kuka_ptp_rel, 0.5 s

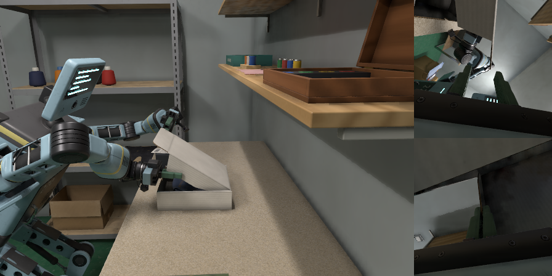R joints 156 23 -130 119 -164 83 131, 643 -124 136, 99 -6 -10, 7 99 10, 3. L joints 112 48 -55 84 151 -70 49, 567 161 240, -10 -99 -10, 37 -13 92, 43. Torso joints 255. Base. Camera 736 -1146 561, 1 96 -27, 100 -1 -1

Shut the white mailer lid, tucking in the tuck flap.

R: PTP_REL {A1 -0.09, A2 -0.03, A3 -0.04, A4 -0.03, A5 -0.06, A6 0.01, A7 0.04}
R: GRIP(5.2)
L: PTP_REL {A1 -8.31, A2 -7.64, A3 11.49, A4 -4.94, A5 1.42, A6 -5.20, A7 6.08}
